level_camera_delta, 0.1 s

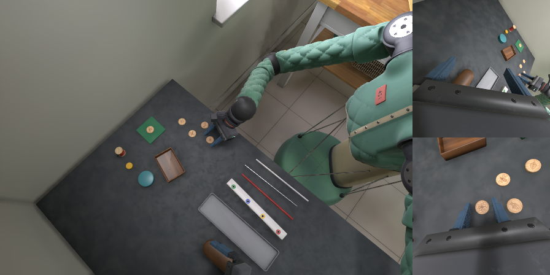R 11 961 323, -58 76 -30, -46 0 89, 45. L 8 784 -115, -64 66 39, 20 -35 92, 110. Camera 978, -1 95 32, 100 1 0

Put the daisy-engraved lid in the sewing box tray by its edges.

R500500499500500500483 L500500500500500500500
